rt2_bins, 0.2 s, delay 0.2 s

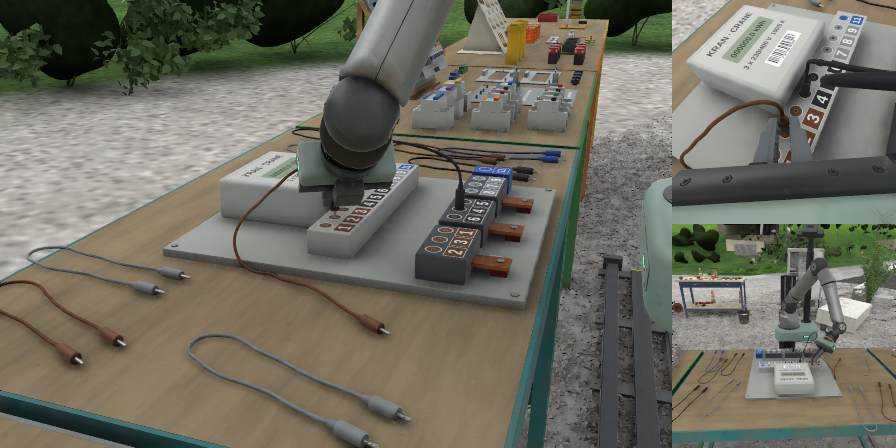R 517 94 879, 38 -66 -64, -87 -49 -1, 12. Base. Camera 205 916 1170, 33 -88 -35, -94 -35 -1

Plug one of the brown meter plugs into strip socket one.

0 128 128 123 128 128 128 255 128 128 128
